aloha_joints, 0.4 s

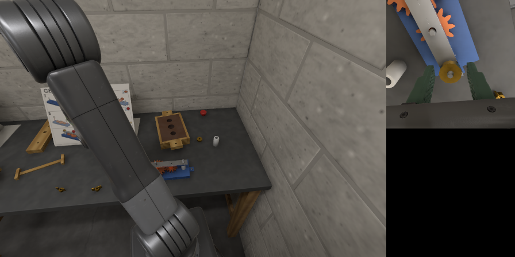R joints -30 34 111 0 36 148, 410 129 77, 0 0 -100, -88 47 0, 43. Torso joints 458. Base. Camera -89 -22 705, 70 -20 -69, -27 -96 0
[-0.528, 0.592, 1.930, 0.003, 0.622, 2.589, 0.39, 0.458, 0.000, 0.000, 0.000]

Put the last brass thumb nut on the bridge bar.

[-0.486, 0.510, 1.915, -0.008, 0.714, 2.469, 0.39, 0.458, 0.000, 0.000, 0.000]
